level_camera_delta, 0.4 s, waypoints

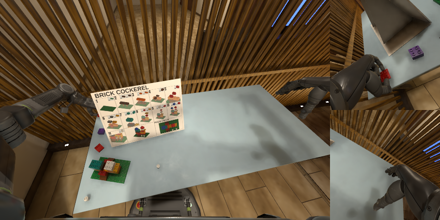R 468 304 277, 0 100 0, 0 0 100, 96, tips 15 -12 123, 21 106 124, 4 106 125, -13 107 122, -28 104 102. L -414 576 419, -5 100 -2, -98 -5 -22, 16, tips 17 -25 107, 17 -67 108, 7 -44 68, -10 -41 61, -21 -40 55. Base. Head 0 46. Camera 597, 0 78 62, 100 0 0

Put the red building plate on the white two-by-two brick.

R500500500500500500500 L492468404495548505485t501490496i502511495m500499495r500498496l500499498 E500500
